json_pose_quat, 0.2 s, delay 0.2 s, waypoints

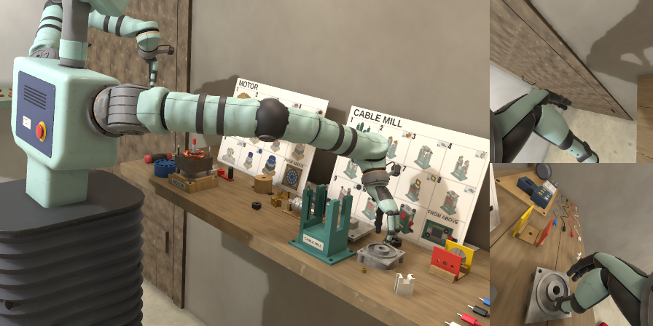R 498 -642 70, 0 0 -100, -46 -89 0, 41, tips 13 13 105, 18 66 105, 3 66 105. L 484 349 262, 0 0 -100, -56 -83 0, 81, tips 13 10 103, 18 -89 104, 3 -90 105. Base. Camera -532 -1280 612, 64 70 -32, 75 -66 6
{"right": {"position": [0.498, -0.642, 0.070], "rotation": [0.002, -0.972, 0.235, 0.002], "gripper": 0.041, "thumb": [0.013, 0.013, 0.105], "index": [0.018, 0.066, 0.105], "middle": [0.003, 0.066, 0.105]}, "left": {"position": [0.484, 0.349, 0.262], "rotation": [0.001, 0.955, -0.296, 0.000], "gripper": 0.081, "thumb": [0.013, 0.010, 0.103], "index": [0.018, -0.089, 0.104], "middle": [0.003, -0.090, 0.105]}, "base": [0.000, 0.000, 0.000]}

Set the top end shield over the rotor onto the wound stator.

{"right": {"position": [0.499, -0.646, 0.058], "rotation": [0.000, -0.972, 0.234, -0.003], "thumb": [0.013, 0.014, 0.105], "middle": [0.003, 0.065, 0.105]}, "left": {"rotation": [0.002, 0.955, -0.295, 0.000]}, "base": [0.000, 0.001, 0.000]}
